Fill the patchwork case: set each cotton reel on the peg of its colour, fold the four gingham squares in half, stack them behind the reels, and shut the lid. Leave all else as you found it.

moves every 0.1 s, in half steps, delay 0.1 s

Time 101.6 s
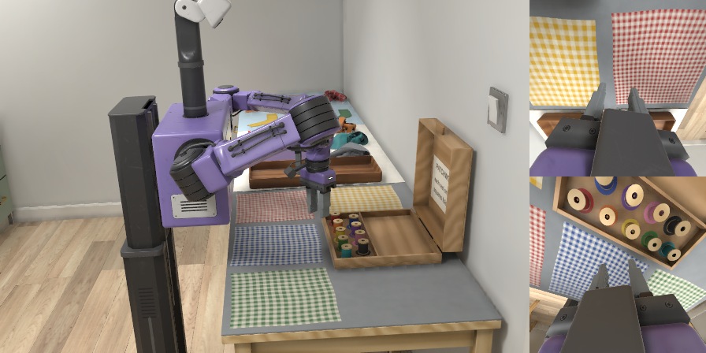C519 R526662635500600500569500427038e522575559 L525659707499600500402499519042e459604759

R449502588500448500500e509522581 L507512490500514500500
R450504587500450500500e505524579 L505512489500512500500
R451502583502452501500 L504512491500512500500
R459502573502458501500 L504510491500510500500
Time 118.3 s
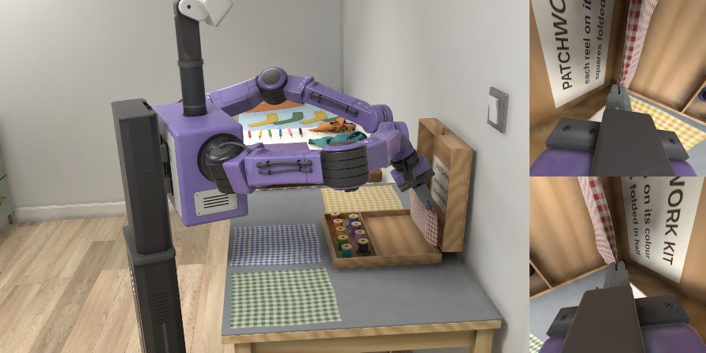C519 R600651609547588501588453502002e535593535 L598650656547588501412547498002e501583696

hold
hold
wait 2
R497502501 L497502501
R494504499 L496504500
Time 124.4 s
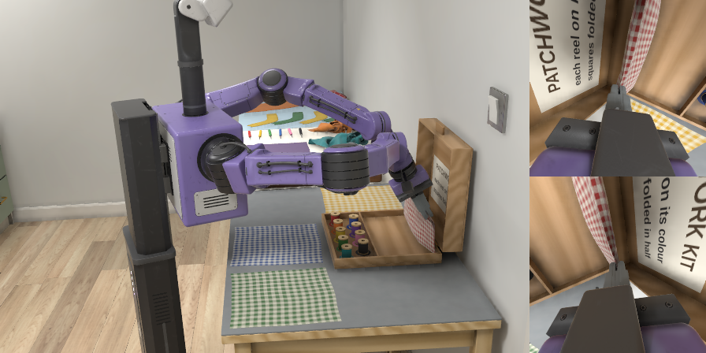C519 R597658609546589502588453503002e535594534 L595656656547588502412547497002e501584697

R476526499 L474528503499498502500
R476526499499498502500 L473528500
R474526498 L473528500
R476526499 L473528500499498502500
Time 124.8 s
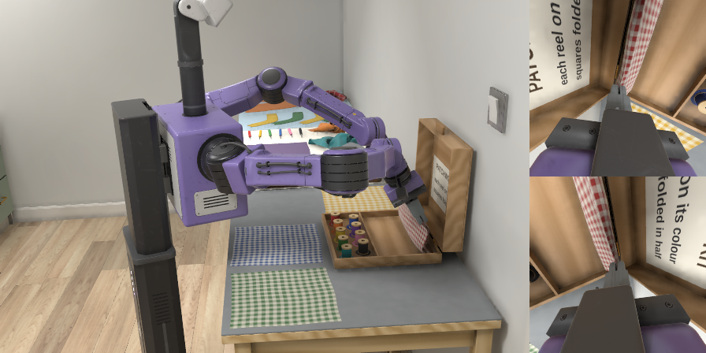C519 R594662609546589502589454504002e534595533 L592660656546589502412546496002e500583699

R476524499 L475528501
R478522500500498500500e499514497 L477524502
R482518500 L481522502
R486514502 L486516502
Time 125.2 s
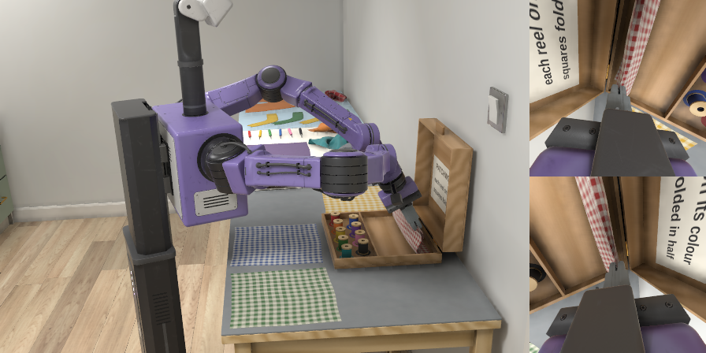C519 R590665609546589502589454505002e534597532 L588664656546589502411546495002e500581699

R488510501 L491512500
R494506499 L494506499
hold
hold
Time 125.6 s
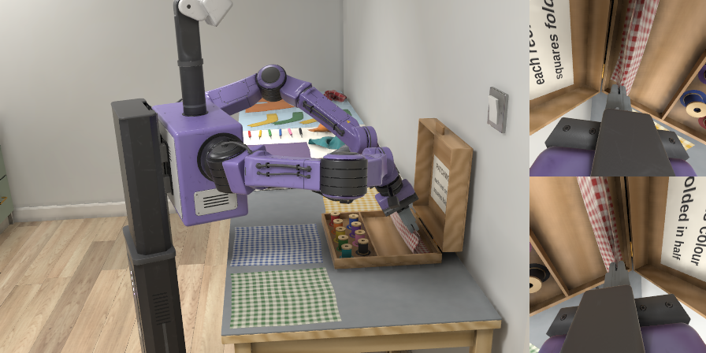C519 R589667609546589503589454505002e534598532 L587666656546589502411546495002e500581700

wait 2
R497502501 L497502501
R496504500 L495504502
R491508500 L490508502
R487512500499500502500 L486512502502498501500
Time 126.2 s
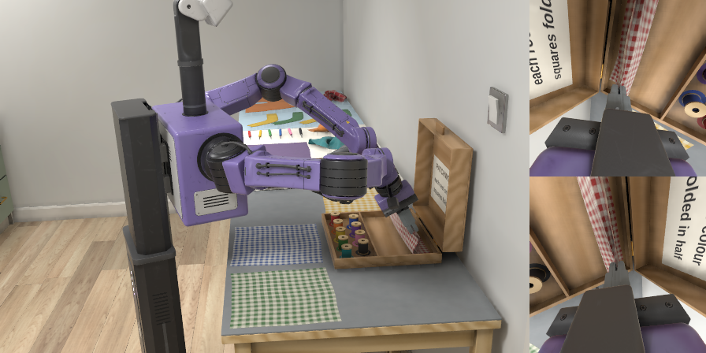C519 R589667609546589503589454505002e534598531 L586666656546589502411546495002e500581700

R482516500 L481518502
R478522500 L478524500501500503500
R473524500 L475526501
R473526500499500502500 L473528500
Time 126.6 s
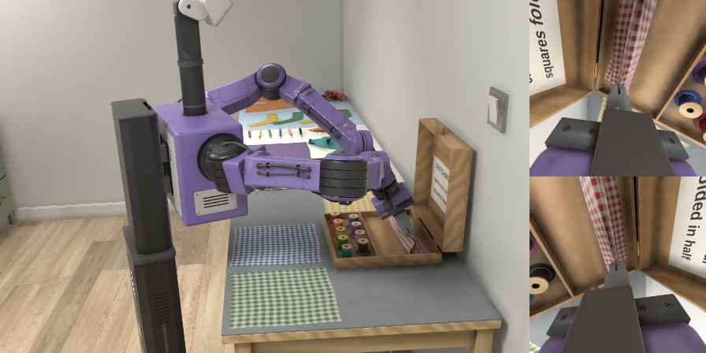C519 R586670609545589502589455505002e534598531 L584669656545589503411545495002e500580699

R470526501 L470528501e498498504
R471526499 L470528501501498503500e498500504
R471526499499500502500 L470528501
R471526499 L470528501
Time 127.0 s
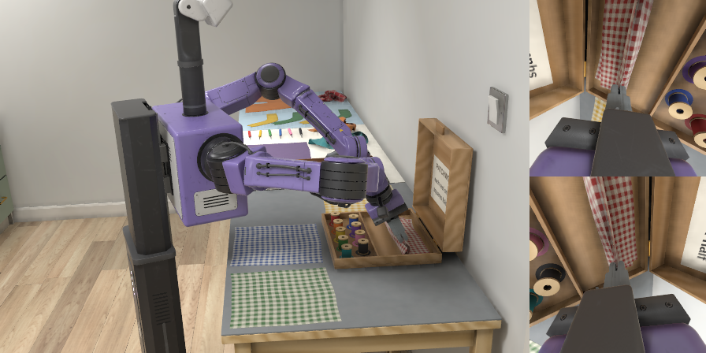C519 R581674609544590502589456505002e533600531 L579674656544590503410544495002e499580700

R470524501501500503500 L469528500501500503500
R469524500 L469526500
R470520501501500503500 L473522500
R473516500 L476518499499500502500
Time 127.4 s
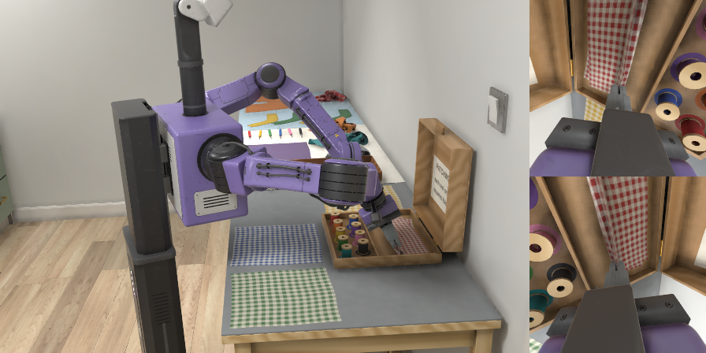C519 R577678609543590502590457505002e533600531 L575677656543590503410543495002e499580700

R482510500499502502500 L482512500499500502500
R487508500 L487510500
hold
R496502500499500502500
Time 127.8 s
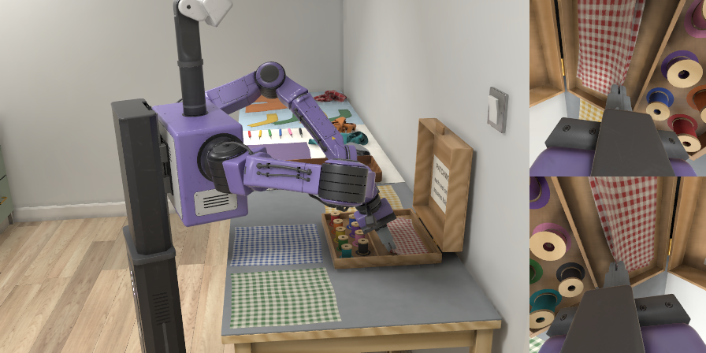C519 R574680609542591502590458505002e533601531 L572680656542591503410542495002e499579699

hold
hold
R500500500
hold
R500500500500500500512 L499500502500500500512
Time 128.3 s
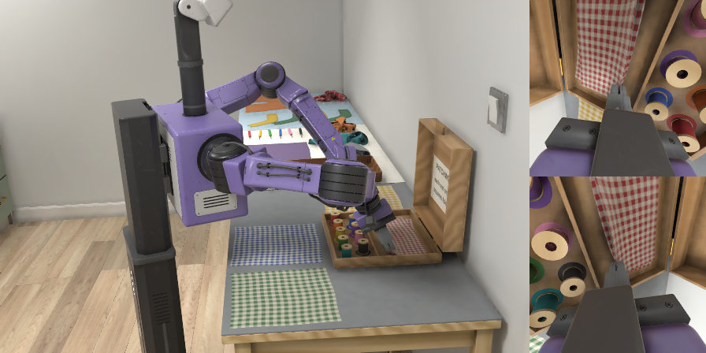C519 R574680608542591502591458505002e533601531 L572680656542591503410542495002e499579699

hold
hold
hold
hold
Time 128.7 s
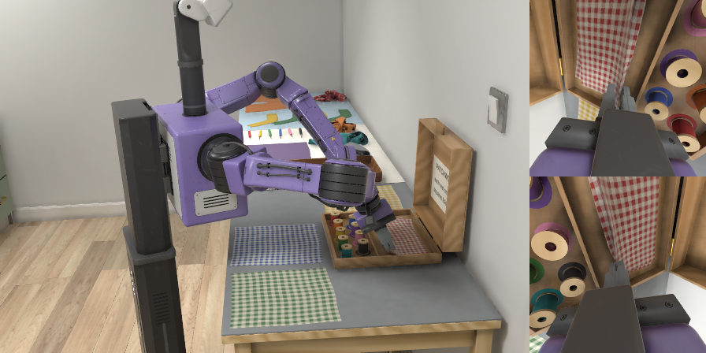C519 R574680608542591502591458505002e533601531 L572680656542591503410542495014e499579700

hold
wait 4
R496498500 L496498498
R491496500 L494494499500502500500
R487492500501500498500 L487490498
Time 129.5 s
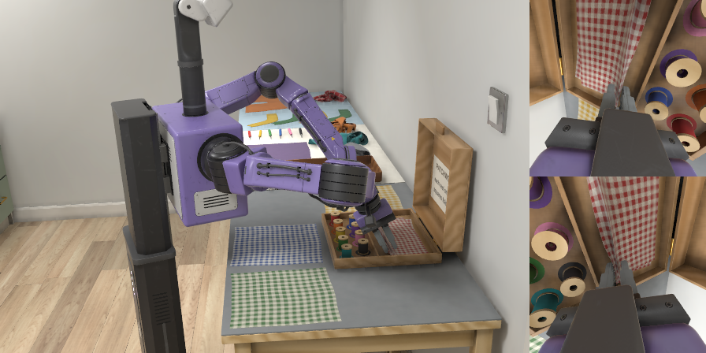C519 R574680608542591502591458505014e533601531 L571680656542591503410542495014e499579700

R480488499501502498500 L482486500499504502500
R475482501 L479482498
R470478501 L476476499
R471474499500502500500 L476472499500502500500
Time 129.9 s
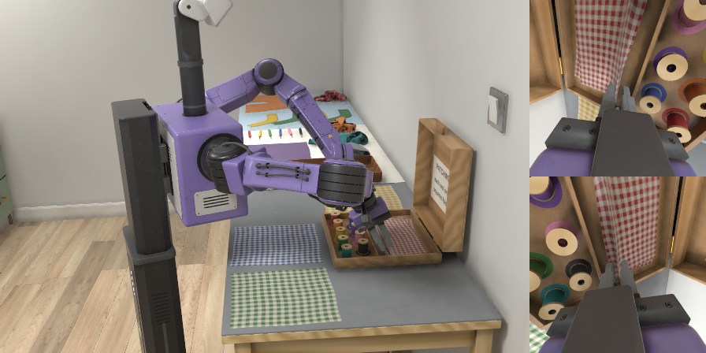C519 R571678608542591502590457504014e533600530 L569678656542591502409542496014e498577700

R473470500e492498489 L476468499500502500500e486476515
R476468499499502502500 L480466499499502502500
R480466499500502504500 L482464500500502504500
R487462500499502506500 L488464501501502507500
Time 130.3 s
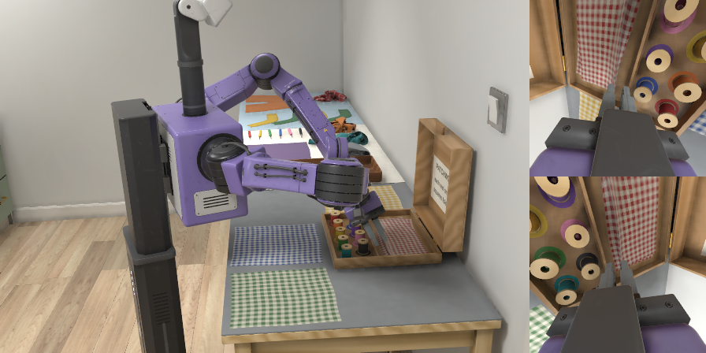C519 R566673608542591501591458503014e531599528 L565672655541591501409541497014e495572703

R491460500500502509500 L493462501500502509500
R493460501500500509500 L494462499500500509500
R494462499499500511500 L496462500499500511500
R496466500500500509500 L496466500500500509500
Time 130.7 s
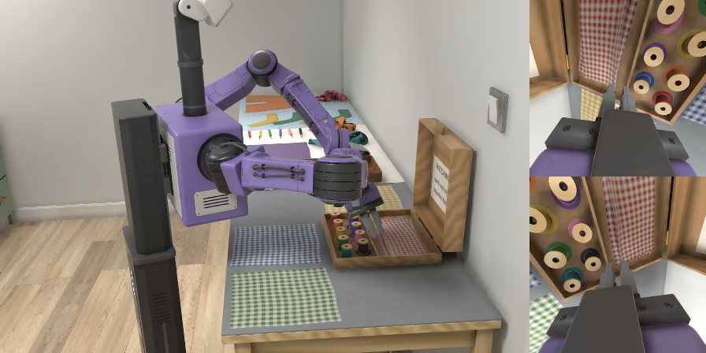C519 R565667608538592501592462503014e530598527 L564667656538593501407538498014e494570705

R496472500 L497474501
R497482501500500504500 L497484501500500504500
hold
hold
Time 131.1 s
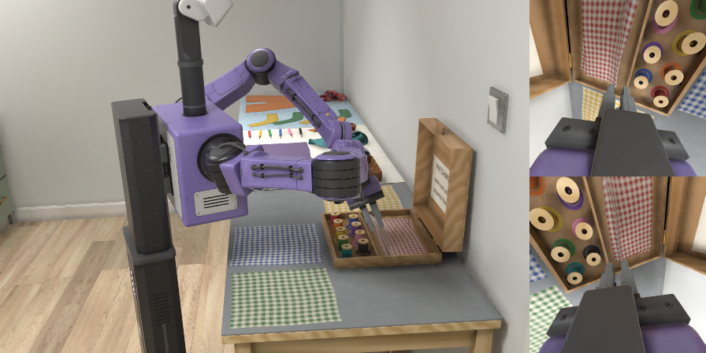C519 R564663608535594501594465503014e530596527 L563663656534594501406534498014e493569706

hold
hold
R500498509499500502530 L501500507499500502530
R502498519 L502498519501500503500
R502496537500502504500 L502498537500502504500
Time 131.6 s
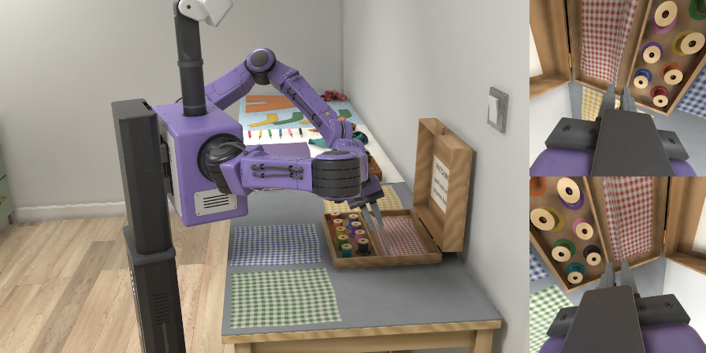C519 R564663609534594501594466503014e531595528 L563663656534594501406534498040e493570707

R502496555501502507500 L503496555501502507500
R502494577501502512500e545484572 L502494577499502511500
R503492596500500513500e550482588 L503492596500500513500
R503490609499500515500e552484607 L504492607499500515500
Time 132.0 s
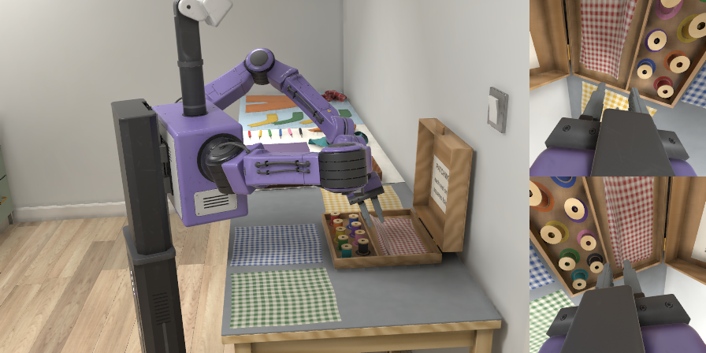C519 R565663615531595501595469502038e534593534 L564662663531595501405531499044e492570711

R502490615501500516500 L505492614499500515500
R503492618501502516500 L506494617499500515500e477528567
R503492618501502516500 L505494619501502516500e478528561
R505496619501502516500 L507498620501502516500e482530554
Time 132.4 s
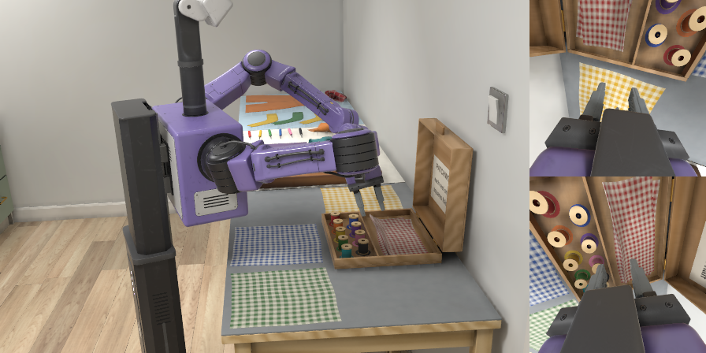C519 R566661634522597500597478501044e543590555 L565661682522597500403522498044e487574724

R505500619501500516500 L507502620501500516500e484530546
R507506620502500514500 L508506618501500516500
R510510619502500514500 L510510619501500516500
R510514617502500514500e500528621 L510512617500500513500
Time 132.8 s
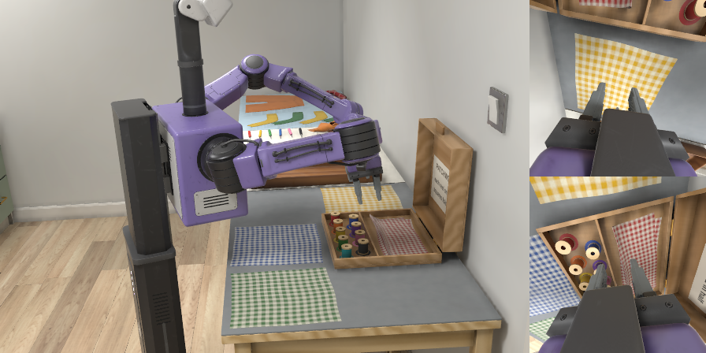C519 R566661653514599500599486501044e546591574 L566661700514599500401514499044e485579731

R510514617502500514500e493536622 L510516617500500513500
R511516615500500513500 L511516615500500513500
R511516611501500512500 L510516613500500513500
R510514599501500512500 L508512600501500512500
